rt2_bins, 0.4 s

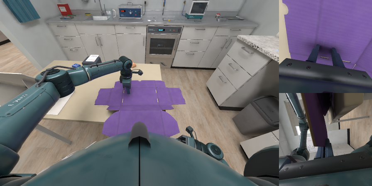R 236 -98 841, 27 96 2, 9 0 -100, 3. L 561 75 815, 1 -1 -100, -100 1 -1, 38. Base. Head 0 49. Camera 106 -1 1296, 66 0 -75, 0 -100 0

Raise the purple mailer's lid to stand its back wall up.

0 161 127 165 129 169 128 255 128 129 128 128 128 128 160 128 128 128 128 128
